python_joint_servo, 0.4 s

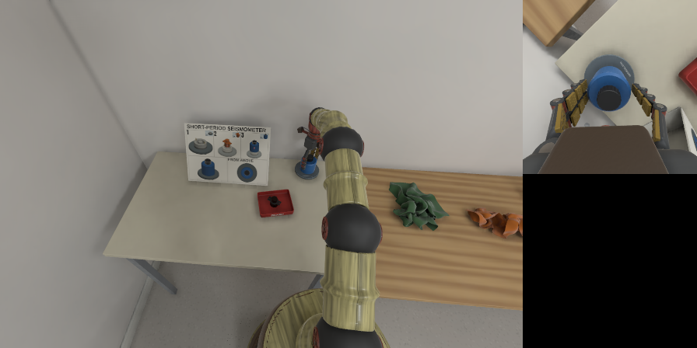R joints 21 57 15 48 0 60 124, 776 -289 80, 0 0 -100, -57 82 0, 91. Torso joints 305. Base. Camera 57 167 943, 62 -17 -76, -27 -96 0
arm.servo_j([0.371, 1.002, 0.263, 0.831, -0.001, 1.042, 2.170])
arm.gripper.move(0.091)
torso.move(0.305)
base.move(0.000, 0.000, 0.000)

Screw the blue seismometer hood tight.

arm.servo_j([0.371, 0.999, 0.264, 0.833, 0.001, 1.038, 2.148])
